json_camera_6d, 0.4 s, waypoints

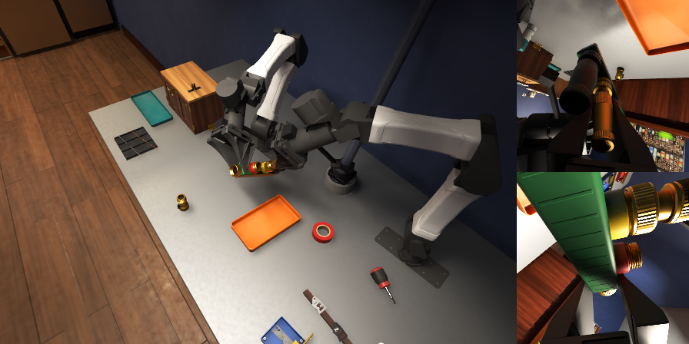R -46 -5 818, -8 91 -40, 70 -24 -67, 36. L 59 -23 823, -71 25 66, -22 81 -54, 24. Camera 807, 0 -66 -75
{"right": {"position": [-0.046, -0.005, 0.818], "rotation": [0.709, 0.334, 0.622, 0.702, -0.239, -0.671], "gripper": 0.036}, "left": {"position": [0.059, -0.023, 0.823], "rotation": [0.674, 0.527, 0.518, -0.218, 0.811, -0.542], "gripper": 0.024}}

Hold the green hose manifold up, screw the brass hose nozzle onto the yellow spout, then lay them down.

{"right": {"position": [-0.046, -0.005, 0.818], "rotation": [0.708, 0.333, 0.623, 0.702, -0.237, -0.671], "gripper": 0.026}, "left": {"position": [0.060, -0.025, 0.825], "rotation": [0.665, 0.561, 0.493, -0.251, 0.790, -0.560], "gripper": 0.038}}
